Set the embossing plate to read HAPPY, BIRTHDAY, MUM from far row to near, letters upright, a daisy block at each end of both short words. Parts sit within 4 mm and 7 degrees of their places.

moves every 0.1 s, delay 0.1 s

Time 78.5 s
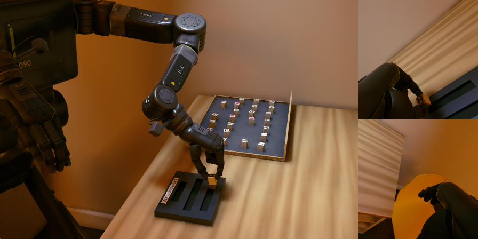C524 R437593424500600500580500441096t515488623i521606624m504606625r487607622l472604602e346562408 L520639480518598495406519527005t515468624i516440625m506455563r490458556l478459551e507568561

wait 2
L500499503
hold
L500499503
hold
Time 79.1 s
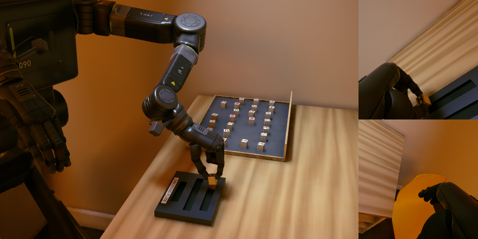C524 R437593424500600500580500441096t515488623i521606624m504606625r487607622l472604602e346562408 L520639480518598495406519527005t515468624i516440625m506455563r490458556l478459551e507568562

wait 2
L498505502500499500500
L498510502501498499500
L498512503
L498508503
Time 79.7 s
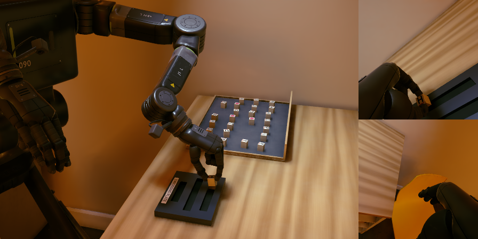C524 R437593424500600500580500441096t515488623i521606624m504606625r487607622l472604602e346562408 L520641481519598496405519526005t515468624i516440625m506455563r490458556l478459551e507570561

L497505503
L497502503
L499500502500500502500
L501501501501500506500
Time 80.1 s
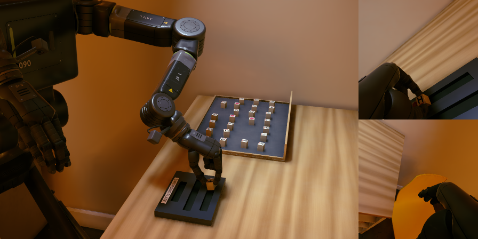C524 R437593424500600500580500441096t515488623i521606624m504606625r487607622l472604602e346562408 L519644481519598496405520525005t515468624i516440625m506455563r490458556l478459551e506571561

L503503501503500510500
L504503500503500512500
L503503501503500511500
L502502501502500508500e500497499
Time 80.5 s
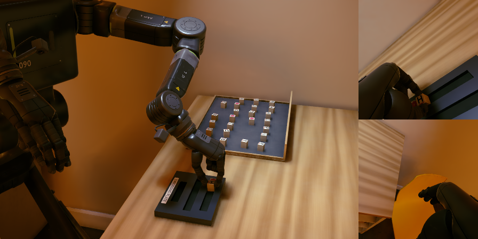C524 R437593424500600500580500441096t515488623i521606624m504606625r487607622l472604602e346562408 L520645481509600499404508526005t515467624i516440625m506455563r490458556l478459551e507571562

L501501501
hold
hold
hold
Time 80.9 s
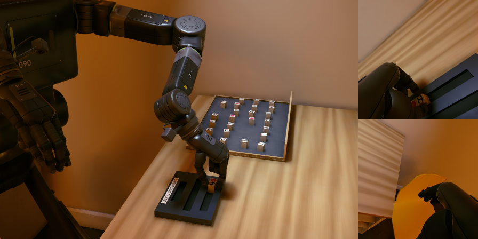C524 R436593424500600500580500441096t515488623i521606624m504606625r487607622l472604602e346562408 L520646481501600501403501526005t515467624i516440625m506455563r490458556l478459551e507570561

L500500501t500493498i501508498
L500501501t500499500i500500501
Lt500501500i500499500
L499500502t500501500i500498500
L498499502t501502499i500497499
L498495502t500503500i499497500
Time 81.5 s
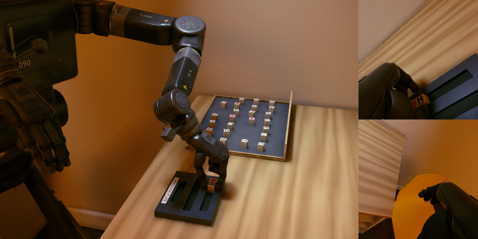C524 R436593424500600500580500441096t515488623i521606624m504606625r487607622l472604602e346562408 L520646481502600501403501526008t515469624i516438626m506455563r490458556l478459551e507570561

L498489502t500508500i499490499m500500502r500501503l500501502
L499482503m500501507l500502505
L503480509t500506500i500494500r500503504
L509479517m500500503r500501506
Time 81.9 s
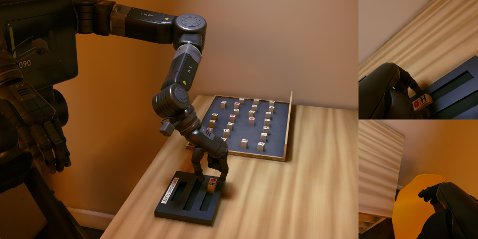C524 R436593424500600500581500441096t515488623i521606624m504606625r487607622l472604602e346562408 L520642482502600501403501526019t515476624i515429625m506456568r490459559l478461555e507569562

L514481528m500500502l501500502e506484530
L518484538m500500502l501500502
L522490546500499501500r500500502
L525495551m500500502r500500502l500500502
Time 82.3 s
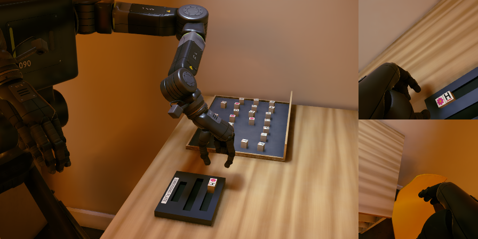C524 R437593424500600500580500441096t515488623i521606624m504606625r487607622l472604602e346562408 L525635493502600501403501526021t515478624i515428625m506457571r490460564l479461558e509564573

L527499554m500500502e497493551
L527500554m500500502
L526499553m500500502
L526499553500499500500
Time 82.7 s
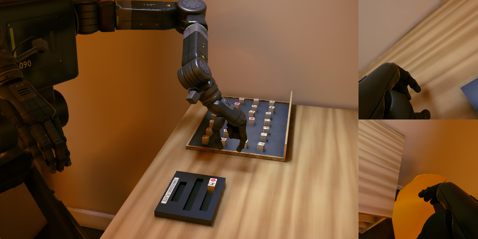C524 R437593424500600500580500441096t515488623i521606624m504606625r487607622l472604602e346562408 L536635513501600501403501525021t515478624i515428625m506457573r490460566l479461559e508561592

L526499554
L526499554e484495542
L526499553
L526499553
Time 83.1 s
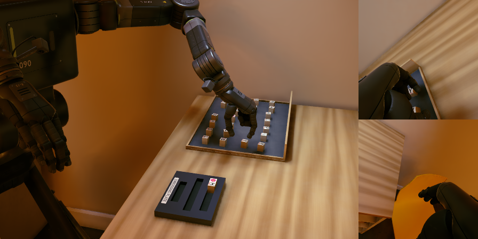C524 R437593424500600500581500441096t515488623i521606624m504606625r487607622l472604602e346562408 L546635534501600501403500524021t515478624i515428626m506457574r490460566l479461559e503561610

L526500553500499500500
L527499553
L526498552
L527498553
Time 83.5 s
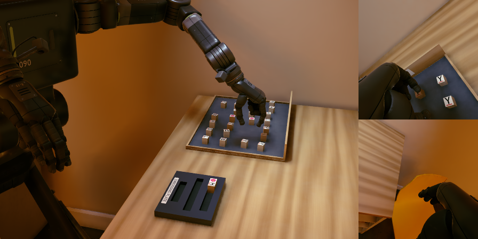C524 R437593425500600500580500441096t515488623i521606624m504606625r487607622l472604602e346562408 L556635554500600501403500523021t515478624i515428625m506457574r490460566l479461559e496560623

L526499553500499500500
L526499553
L526499553
L526499552
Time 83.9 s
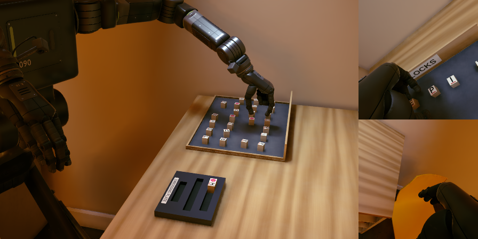C524 R437593425500600500580500441096t515488623i521606624m504606625r487607622l472604602e346562408 L567635574500600500403500523021t515478624i515428626m506457574r490460566l479461559e490560631

L525504550499499500500
L523508544
L518509536e503499498
L513506526
